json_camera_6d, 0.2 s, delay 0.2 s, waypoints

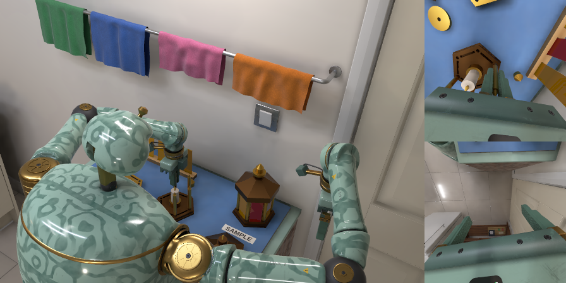R 300 209 1151, -3 80 60, 33 -55 76, 110. L -135 140 1537, -4 80 60, 46 -52 72, 11. Base. Camera 1119, 4 -80 -60
{"right": {"position": [0.300, 0.209, 1.151], "rotation": [-0.943, -0.220, 0.251, 0.333, -0.554, 0.763], "gripper": 0.110}, "left": {"position": [-0.135, 0.140, 1.537], "rotation": [-0.889, -0.300, 0.346, 0.457, -0.521, 0.721], "gripper": 0.011}, "base": [0.000, 0.000, 0.000]}

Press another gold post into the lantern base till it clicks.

{"right": {"position": [0.301, 0.209, 1.153], "rotation": [-0.942, -0.221, 0.251, 0.333, -0.553, 0.764], "gripper": 0.110}, "left": {"position": [-0.135, 0.147, 1.542], "rotation": [-0.889, -0.304, 0.343, 0.456, -0.520, 0.722], "gripper": 0.000}, "base": [0.000, 0.000, 0.000]}
